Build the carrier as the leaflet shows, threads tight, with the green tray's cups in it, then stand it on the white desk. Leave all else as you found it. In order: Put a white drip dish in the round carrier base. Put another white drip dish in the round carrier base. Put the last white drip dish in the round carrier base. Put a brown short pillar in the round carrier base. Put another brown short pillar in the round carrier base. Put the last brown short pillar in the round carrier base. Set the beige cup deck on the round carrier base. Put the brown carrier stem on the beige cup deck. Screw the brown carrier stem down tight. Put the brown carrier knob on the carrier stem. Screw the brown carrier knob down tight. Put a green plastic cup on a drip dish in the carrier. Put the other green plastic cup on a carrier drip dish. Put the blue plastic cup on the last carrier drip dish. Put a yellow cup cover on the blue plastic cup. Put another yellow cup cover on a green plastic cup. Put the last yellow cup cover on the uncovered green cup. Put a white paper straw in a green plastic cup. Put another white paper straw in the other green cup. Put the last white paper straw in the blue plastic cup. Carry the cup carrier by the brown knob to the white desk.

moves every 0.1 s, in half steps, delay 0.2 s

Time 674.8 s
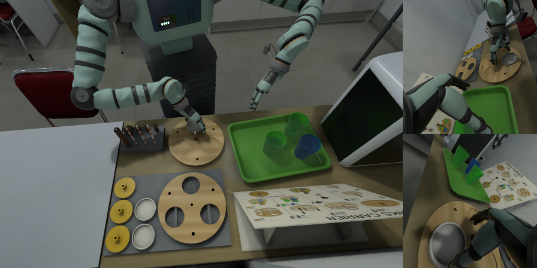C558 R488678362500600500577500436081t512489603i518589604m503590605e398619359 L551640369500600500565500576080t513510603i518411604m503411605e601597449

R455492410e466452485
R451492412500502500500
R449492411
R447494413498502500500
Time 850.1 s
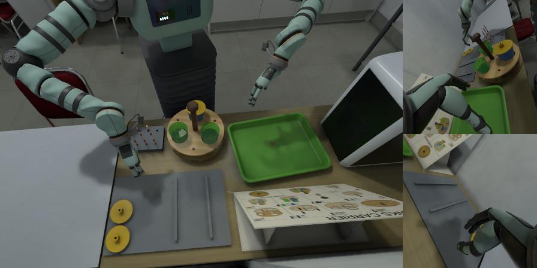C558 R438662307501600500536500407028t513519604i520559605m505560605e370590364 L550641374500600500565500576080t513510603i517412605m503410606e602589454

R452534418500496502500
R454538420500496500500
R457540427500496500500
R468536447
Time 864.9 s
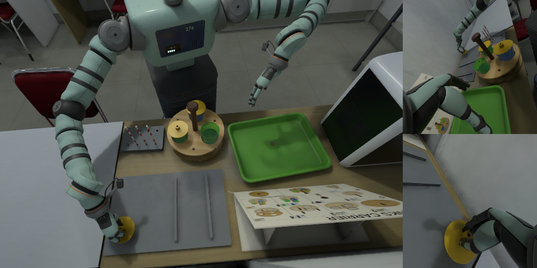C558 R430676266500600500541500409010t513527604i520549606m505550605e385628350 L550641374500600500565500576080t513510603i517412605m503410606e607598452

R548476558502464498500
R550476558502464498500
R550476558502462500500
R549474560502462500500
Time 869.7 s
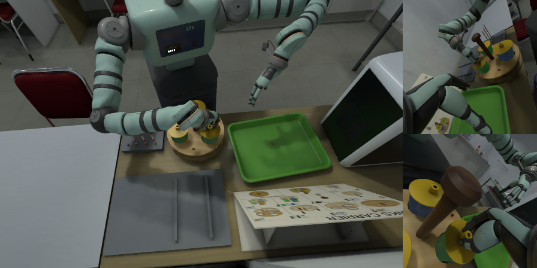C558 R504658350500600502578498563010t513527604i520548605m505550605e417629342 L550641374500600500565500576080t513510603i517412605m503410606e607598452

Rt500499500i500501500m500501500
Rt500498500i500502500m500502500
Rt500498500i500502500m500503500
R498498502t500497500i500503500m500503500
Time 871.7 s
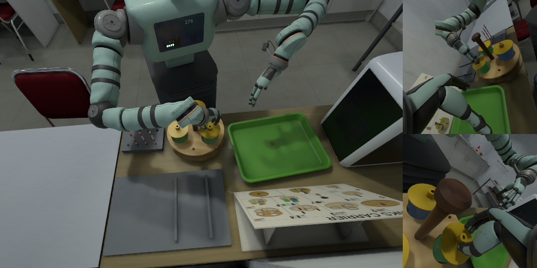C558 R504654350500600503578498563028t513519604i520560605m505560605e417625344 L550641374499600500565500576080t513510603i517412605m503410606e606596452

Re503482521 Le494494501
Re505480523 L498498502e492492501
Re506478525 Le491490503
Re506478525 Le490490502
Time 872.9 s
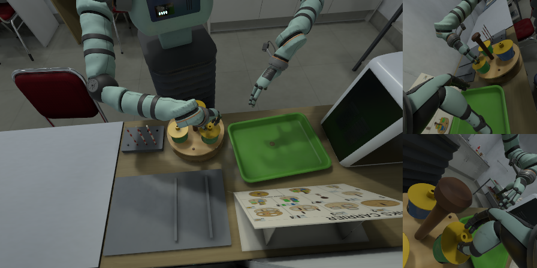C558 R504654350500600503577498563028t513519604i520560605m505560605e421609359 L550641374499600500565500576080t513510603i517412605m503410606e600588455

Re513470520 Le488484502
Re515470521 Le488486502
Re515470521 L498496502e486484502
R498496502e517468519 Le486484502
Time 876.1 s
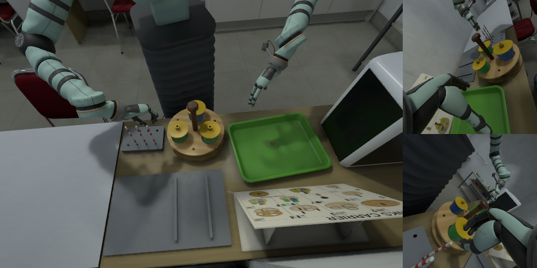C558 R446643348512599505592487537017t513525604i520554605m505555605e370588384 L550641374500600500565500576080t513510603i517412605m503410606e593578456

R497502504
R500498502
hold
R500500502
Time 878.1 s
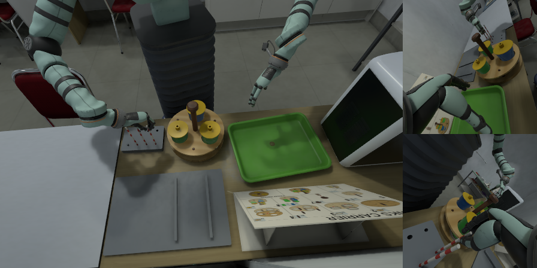C558 R445653348513599505592487536002t513531604i520545606m505546605e372592387 L550641374500600500565500576080t513510603i517412605m503410606e593578456

Rt500501499m500499499
hold
R500494502
R500476502
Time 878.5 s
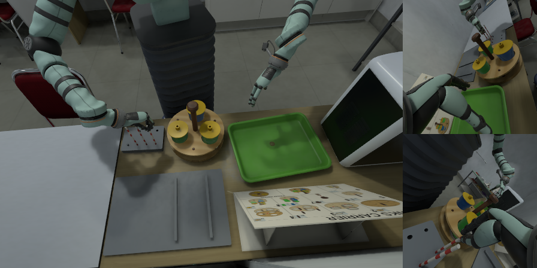C558 R445653348513599505592487536000t513533604i521543606m505544605e372592387 L550641374500600500565500576080t513510603i517412605m503410606e593578456

R500452500t500501500
R504428499
R514412498500502498500
R529410494500506498500
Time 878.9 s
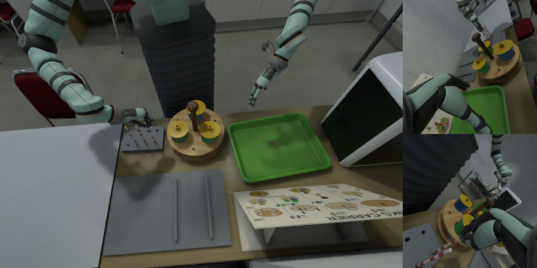C558 R445646348512599504592487536000t513532604i520543606m505544605e370590386 L550641374500600500565500576080t513510603i517412605m503410606e593578456

R544414491502508500500
R558422491502508500500
R570432492500508500500
R579446498500508498500
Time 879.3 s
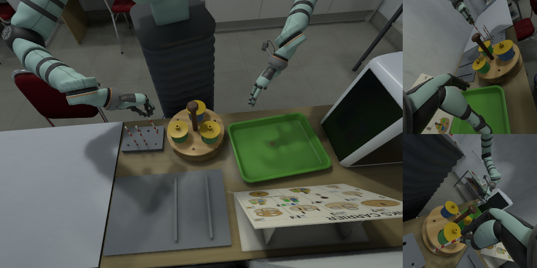C558 R455625346513599504594487531000t513532604i520543606m505544605e371581378 L550641374500600500565500576080t513510603i517412605m503410606e593578456

R587458503500508498500
R592470508500510500500
R596478511498510500500
R595484515498508498500
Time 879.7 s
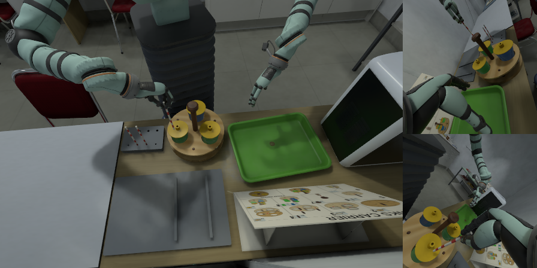C558 R471616345513599504596487525000t513532604i520543606m505544605e379580371 L550641374500600500565500576080t513510603i517412605m503410606e593578456

R592488518500508498500
R590492518500510498500
R582496517498510498500
R557508513
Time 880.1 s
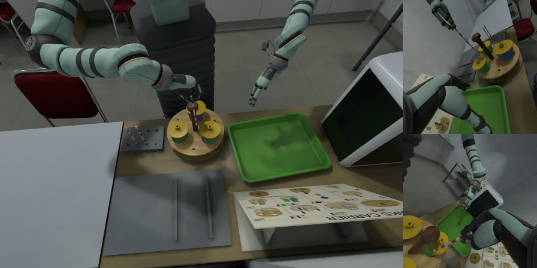C558 R495614348513599503597487518000t513532604i520543606m505544605e398581363 L550641374500600500565500576080t513510603i517412605m503410606e593578456

R531516509498504500500
R511512506
R502502502
R498498502500500498500
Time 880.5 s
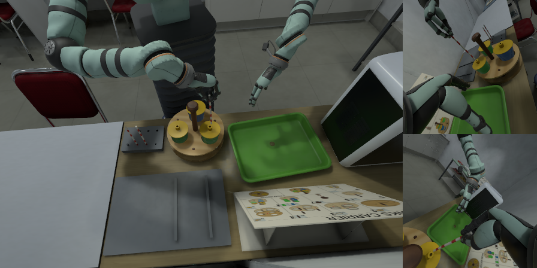C558 R504616350513599502598487515000t513532604i520543606m505544605e406583363 L550641374499600500565500576080t513510603i517412605m503410606e593578456

hold
R496498499
R490506497
R485514494
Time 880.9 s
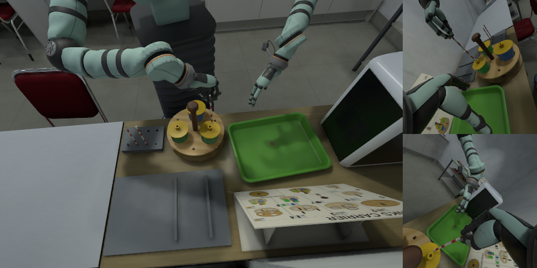C558 R504617350514599502598486515000t513532604i520543606m505544605e406583363 L550641374500600500565500576080t513510603i517412605m503410606e593578456

R486516496
R494514501
hold
R500500502
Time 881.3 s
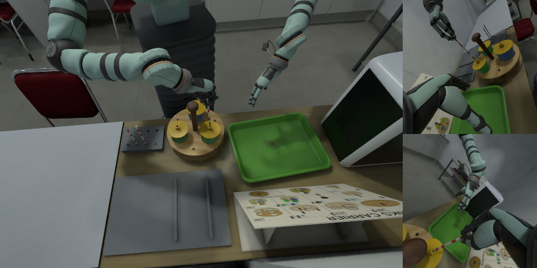C558 R502620349514599502598486515000t513532604i520543606m505544605e404585364 L550641374500600500565500576080t513510603i517412605m503410606e593578456

hold
hold
R501512506497500504500
R505530509495500507500
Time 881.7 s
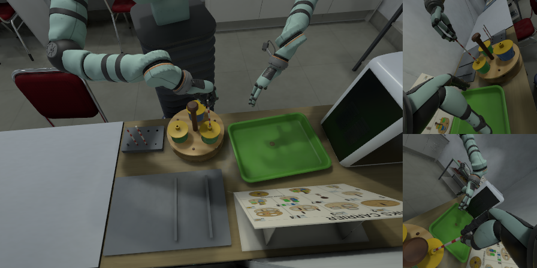C558 R502621349514599502598486515000t513532604i520543606m505544605e404585365 L550641374500600500565500576080t513510603i517412605m503410606e593578456

R505534507495500505500
R503536507495500503500
R501546504
R500560502e512532526
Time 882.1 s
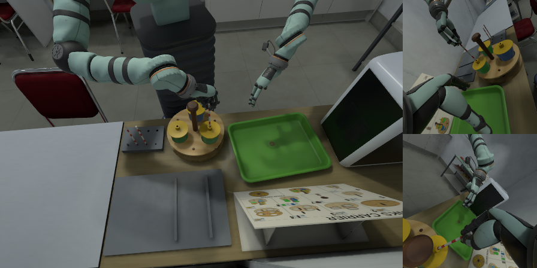C558 R503627350510600499598491515000t513532604i520543606m505544605e407587365 L550641374500600500565500576080t513510603i517412605m503410606e593578456

R498566502
R496566501
R498556502
R499540504
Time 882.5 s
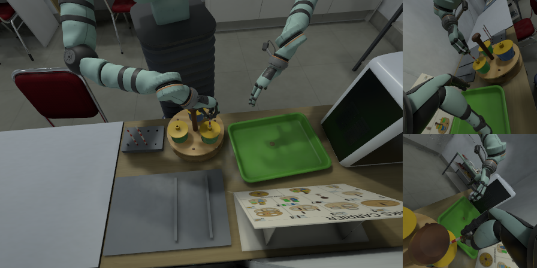C558 R503643350509600499598491515000t513532604i520543606m505544605e410594372 L550641374500600500565500576080t513510603i517412605m503410606e592578456

R498520502
hold
hold
hold
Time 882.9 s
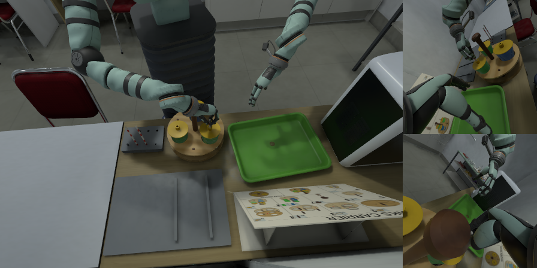C558 R504649350509600498598491515000t513532604i520542606m505544605e411596373 L550641374500600500565500576080t513510603i517412605m503410606e592578456

R498496502t500499500i499500500m500501501
Rt500495501i501506501m500506501
R498496502t500490500i501512500m500512500
Rt500489500i500512499m500512500
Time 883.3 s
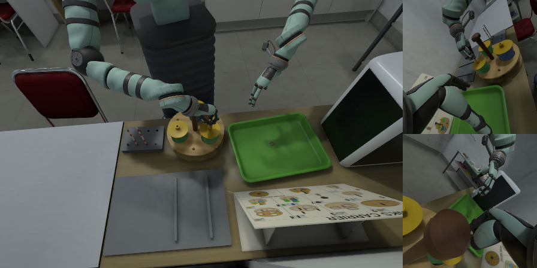C558 R503649350509600498598491515001t513531604i520543606m505546605e411596373 L550641374500600500565500576080t513510603i517412605m503410606e592578456

Ri499511499
Rt500496500
Ri500504500
R498492502
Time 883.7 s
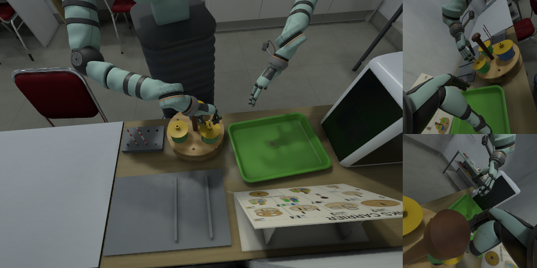C558 R503649350509600498598491515024t513521604i520557606m505557605e411596373 L550641374500600500565500576080t513510603i517412605m503410606e593578456

R498472502
R496454499t500504500i500496500m500497500
R479456495500504500500t500503500i500499500m500499500
R457470489502510498500i500499500
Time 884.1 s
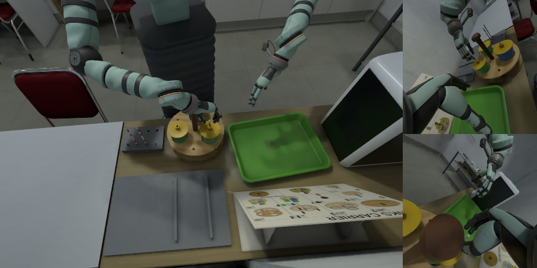C558 R503644350509600498598491515024t513521604i520557605m505557605e409594372 L550641374499600500565500576080t513510603i517412605m503410606e593578456

R427486485502516498500i500499500m500499500
R403498483502520498500t500501500
R391504487503522496500i500498500m500498500
R388504493501522496500t500501500m500499500
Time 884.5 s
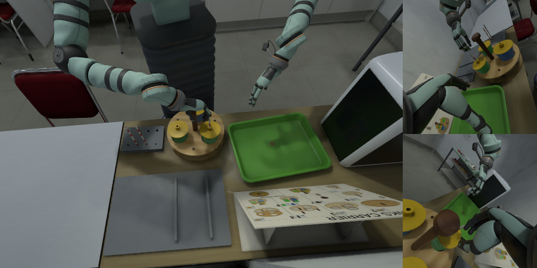C558 R489640347510599498599490504020t513523605i520555605m505556605e395593373 L550641374499600500565500576080t513510603i517412605m503410606e593578456

R389502499500522498500m500499500
R390502503502522498500e411484551
R390502505502522498500e415478556
R390500507502520498500e419468554
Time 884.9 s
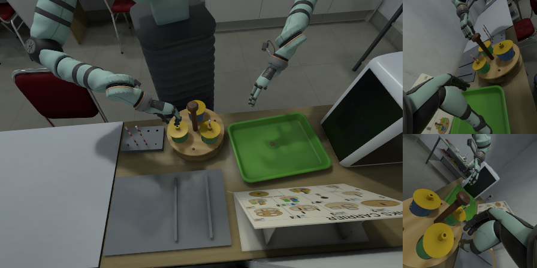C558 R464641346512599497598488486018t513524605i520554605m505554605e373590384 L550641374500600500565500576080t513510603i517412605m503410606e592578456

R392500508502520498500
R400502507500522498500
R426512507500516498500
R455520505500510500500
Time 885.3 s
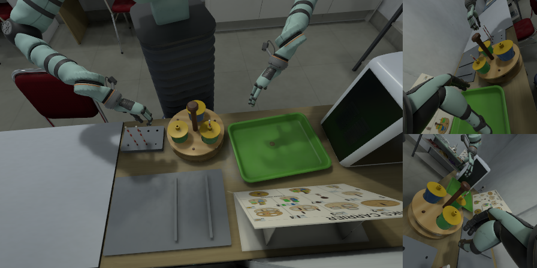C558 R441641347513599496595486470018t513524605i520554605m505554605e356582396 L550641374500600500565500576080t513510603i517412605m503410606e592578456

R479514503
hold
hold
hold
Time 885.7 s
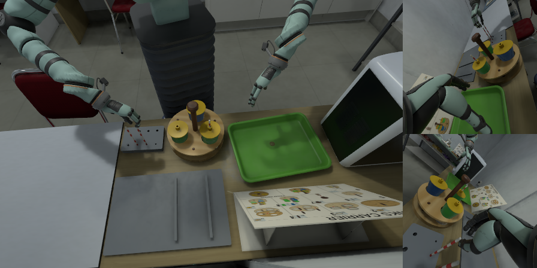C558 R435645348513599495593486466018t513524605i520554605m505554605e353581400 L550641374500600500565500576080t513510603i517412605m503410606e592578456

hold
hold
hold
R502498502
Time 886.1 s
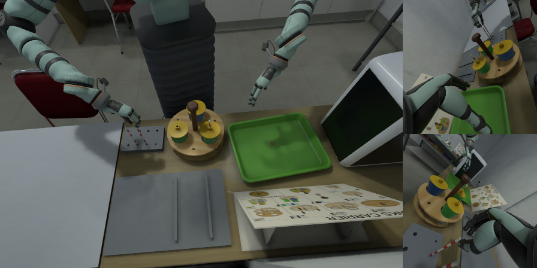C558 R435645348513599495593486466018t513524605i520554605m505554605e353581400 L550641374500600500565500576080t513510603i517412605m503410606e592578456

hold
hold
hold
R500512502
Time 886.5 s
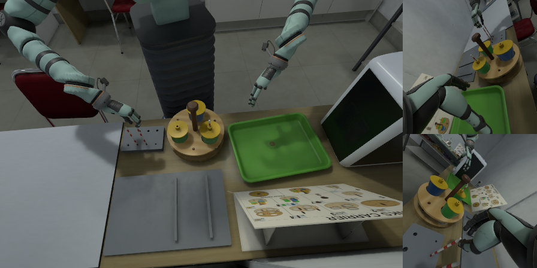C558 R435645348513599495593486466018t513524605i520554605m505554605e354581400 L550641374500600500565500576080t513510603i517412605m503410606e592578456

R500530500
R500534500
R500530502
R500518502
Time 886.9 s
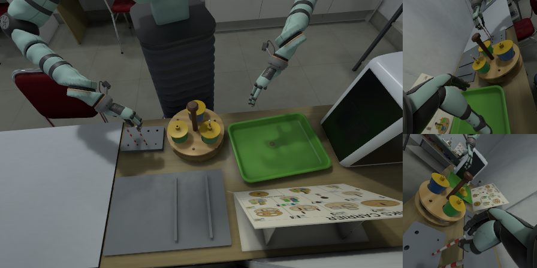C558 R435650348513599495593486466018t513524605i520554605m505554605e355584400 L550641374500600500565500576080t513510603i517412605m503410606e592578456

R500504502500500500500
hold
R500498502
Rt500503500i500497500m500497500
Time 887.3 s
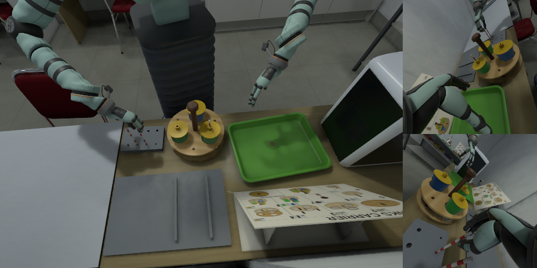C558 R435653348513599495593486466018t513524605i520554605m505554605e356585400 L550641374500600500565500576080t513510603i517412605m503410606e592578456

Rt500505500i500494500m500495500
Rt500505500m500495500
Rt500505500i500494500m500495500
Rt500505500i500494500m500495500
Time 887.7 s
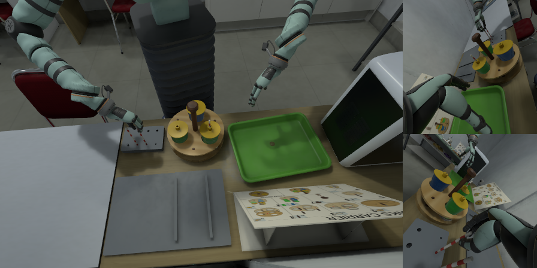C558 R435653348513599495593486466009t513528605i520549606m505550605e356585400 L550641374500600500565500576080t513510603i517412605m503410606e592578456

Rt500505500i500494500m500495500
R500494502t500505500m500495500
R500474502m500498500
R502454502t500501499m500500499
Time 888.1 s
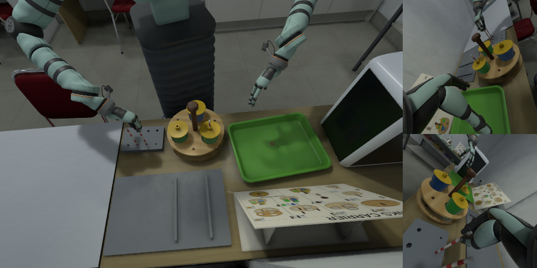C558 R435653348513599495593486466000t513533605i520544606m505544606e356585400 L550641374500600500565500576080t513510603i517412605m503410606e592578456

R516440504500508500500
R534430505500516500500e498498500
R551428508500520500500e512520502
R563428510500524498500i499498499m500499500e527536496
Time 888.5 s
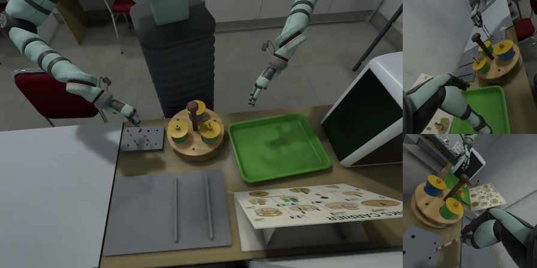C558 R439641348512599495591486461000t513533604i520543606m505545605e354582399 L550641374500600500565500576080t513510603i517412605m503410606e592578456

R568428508500528498500e540544488
R569428509500528500500t500502500e552546478
R571432509500528500500
R575440510500528500500i500499500
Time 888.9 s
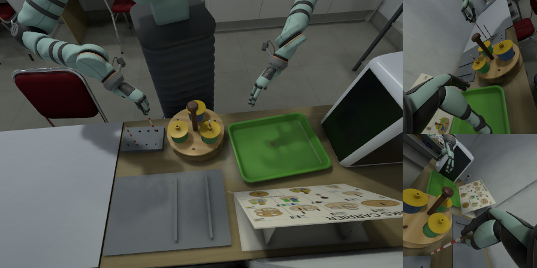C558 R453625350511599492581486444000t513533604i520542605m505544605e363591397 L550641374500600500565500576080t513510603i517412605m503410606e592578456

R573452509500524500500
R565464510500520500500
R543486509500514500500
R523506506498508500500
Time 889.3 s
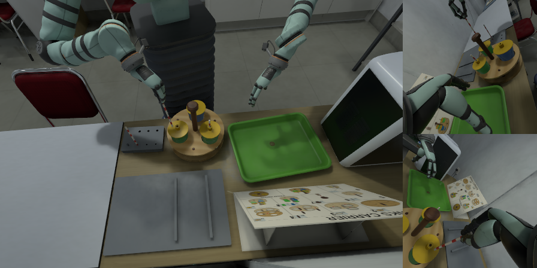C558 R469615351510599491569486429000t513533605i520542606m505545605e381599388 L550641374500600500565500576080t513510603i517412605m503410606e592578456

R508508503
R500502502
hold
hold
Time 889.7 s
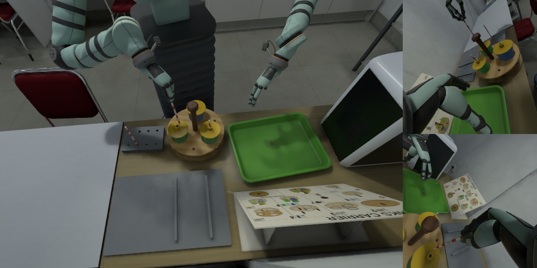C558 R472616351509599489567486427000t513533605i520542606m505545605e385602389 L550641374500600500565500576080t513510603i517412605m503410606e593578456

hold
hold
R498498502
R496498501
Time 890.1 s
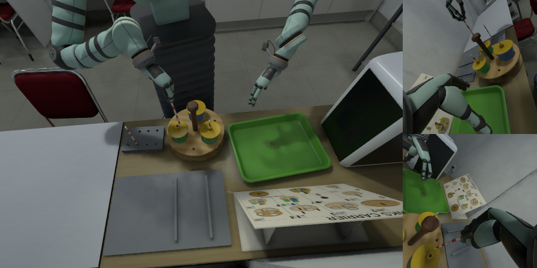C558 R472616351509599489567486427000t513533605i520542606m505545605e385602389 L550641374500600500565500576080t513510603i517412605m503410606e592578456

hold
hold
hold
R502506500504500511500
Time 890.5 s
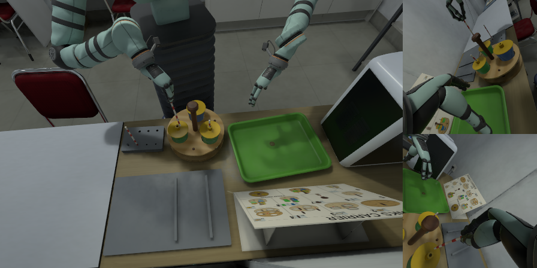C558 R472616351509599489567486427000t513533605i520542606m505545605e384602389 L550641374500600500565500576080t513510603i517412605m503410606e593578456

R502512500509500520500
R502506500506500513500
hold
hold
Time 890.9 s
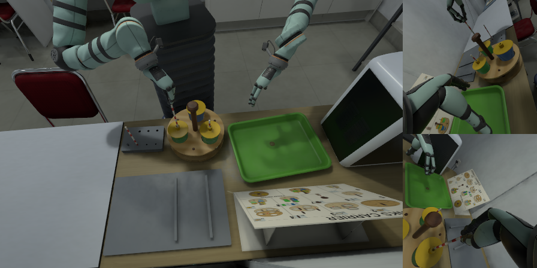C558 R472618351500600493568495427000t513533605i520542606m505545605e388601386 L550641374500600500565500576080t513510603i517412605m503410606e592578456

R497496504500500500500
hold
hold
R500502500
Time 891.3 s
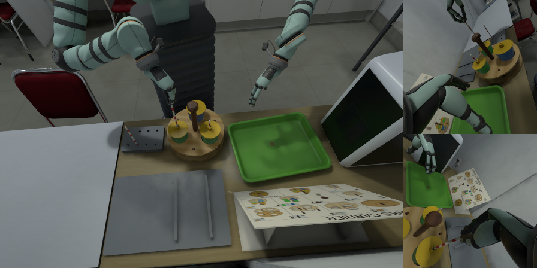C558 R472618351500600494568495427000t513533605i520542606m505545605e388601386 L550641374500600500565500576080t513510603i517412605m503410606e593578456

R500508500
R498512502
R498512502
R498508502
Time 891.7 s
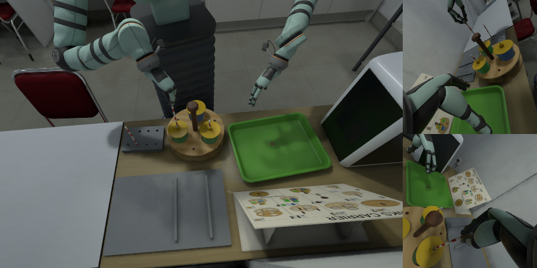C558 R473620351500600494568495427000t513533605i520542605m505544605e388602386 L550641374500600500565500576080t513510603i517412605m503410606e592578456

Rm500498500
hold
Ri500499500
hold
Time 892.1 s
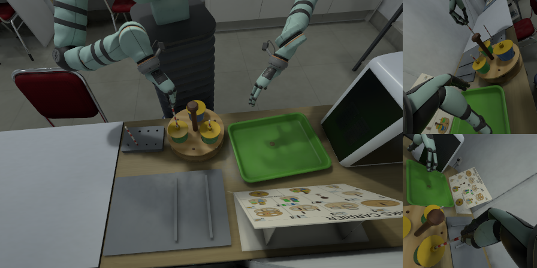C558 R472622351500600494568495427000t513534605i520541605m505544606e388602387 L550641374500600500565500576080t513510603i517412605m503410606e593578456

R498498502
R495500503
R497506504
R498512502
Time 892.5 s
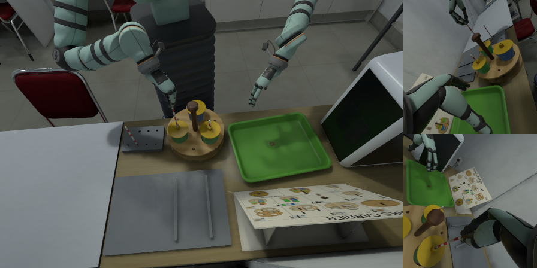C558 R472622351500600494568495427000t513534605i520541605m505543606e387602387 L550641374500600500565500576080t513510603i517412605m503410606e592578456

R498508500t500502500i500499500
Ri499500500
Ri499500500
Rt500502499i500498499
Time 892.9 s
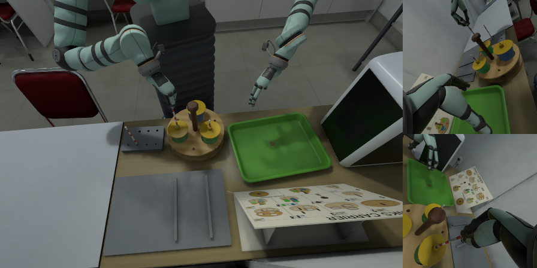C558 R472624351500600494568495427000t513534605i520541605m505543605e387602388 L550641374500600500565500576080t513510603i517412605m503410606e592578456

Rm500499499
R498500502
R498502502m500499500
R498506502
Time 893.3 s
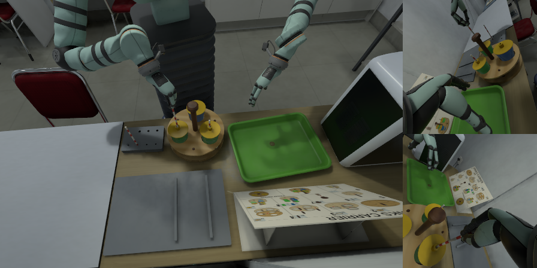C558 R472624351500600494568495427000t513535604i520540604m505542605e387602388 L550641374500600500565500576080t513510603i517412605m503410606e592578456

R498510502i500501500
R498508502
hold
Ri499501501
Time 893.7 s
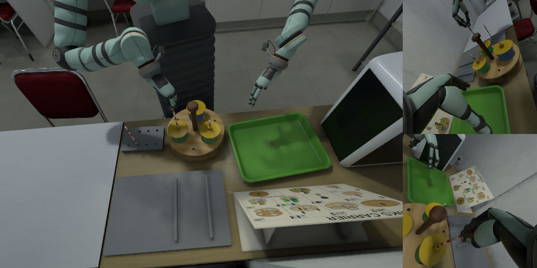C558 R472626351500600494568495427000t513536604i520540604m505542605e387603389 L550641374500600500565500576080t513510603i517412605m503410606e593578456

hold
hold
Rt500501500
hold
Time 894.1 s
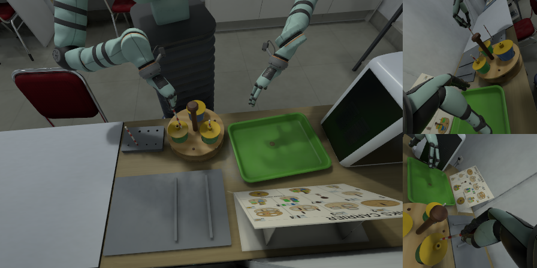C558 R472626351500600494568495427000t513535604i520542606m505542606e386603389 L550641374500600500565500576080t513510603i517412605m503410606e593578456

hold
R497498504
R495500505
R495504503
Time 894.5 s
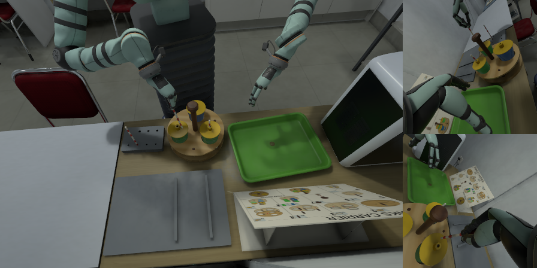C558 R472626351500600494568495427000t513535604i520542606m505542606e386603389 L550641374500600500565500576080t513510603i517412605m503410606e593578456

R498510502
hold
hold
hold
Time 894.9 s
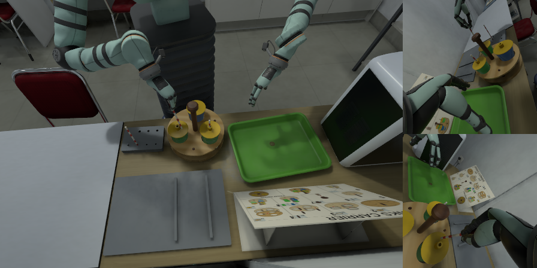C558 R471628352500600494568495427000t513535604i520542606m505542606e386603390 L550641374500600500565500576080t513510603i517412605m503410606e593578456

hold
hold
hold
hold
